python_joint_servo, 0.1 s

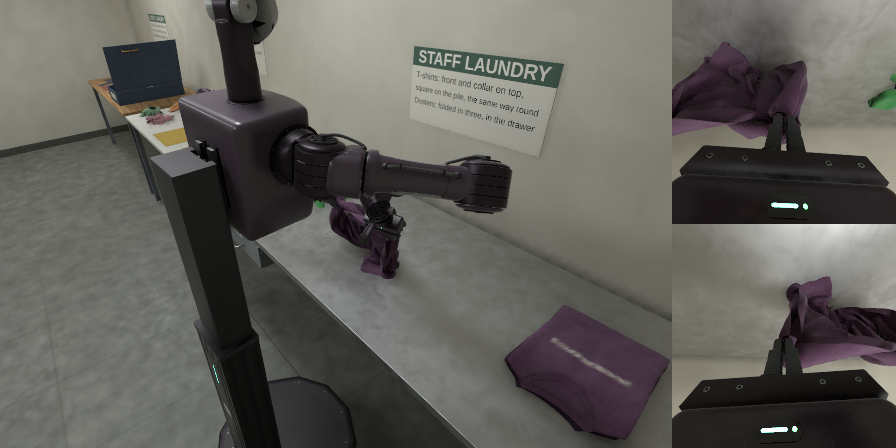R joints 82 48 -113 128 -47 -49 139, 416 -102 1024, 52 15 -84, -26 97 2, 4. L joints 72 75 -114 133 -13 -46 95, 420 194 1023, 61 -16 -77, 25 97 0, 6. Torso joints 900. Base. Camera -318 -756 1693, 52 66 -54, 77 -64 -4
right.servo_j([1.432, 0.835, -1.968, 2.237, -0.813, -0.849, 2.423])
right.gripper.move(0.004)
left.servo_j([1.249, 1.308, -1.985, 2.314, -0.219, -0.797, 1.658])
left.gripper.move(0.006)
torso.move(0.900)
base.move(0.000, 0.000, 0.000)

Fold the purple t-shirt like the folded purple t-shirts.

right.servo_j([1.446, 0.867, -1.968, 2.264, -0.794, -0.877, 2.398])
right.gripper.move(0.005)
left.servo_j([1.270, 1.337, -1.960, 2.339, -0.274, -0.784, 1.683])
left.gripper.move(0.004)
